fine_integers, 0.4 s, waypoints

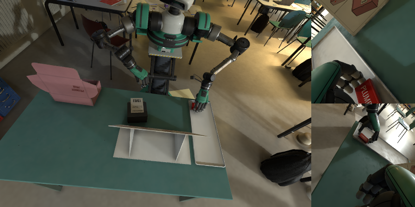R 456 -172 940, 0 0 -100, 17 98 0, 10, tips 15 34 125, 21 60 125, 4 59 125, -12 61 121, -28 62 109. L 487 223 801, -1 0 -100, -97 24 1, 55, tips 15 -15 125, 21 -85 126, 4 -85 125, -13 -83 122, -27 -84 109. Base. Camera 1095 -153 1557, -62 9 -78, -1 99 13
45628,-17217,94016,2722,31247,-18,999,1528,3450,12474,2122,5980,12512,385,5917,12502,-1208,6062,12145,-2750,6214,10942,48730,22302,80086,19317,-24718,-66,5544,1537,-1463,12463,2133,-8478,12564,374,-8537,12508,-1255,-8254,12192,-2704,-8418,10946,0,0,0

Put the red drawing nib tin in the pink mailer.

45634,-17227,94055,2721,31243,-18,979,1545,3450,12478,2125,5986,12511,385,5911,12504,-1210,6056,12148,-2777,6293,10942,48791,22284,85443,19331,-24731,-34,3983,1648,-3206,12144,2032,-7086,12461,378,-7612,12388,-1256,-7779,12191,-2718,-8009,10940,11,7,0
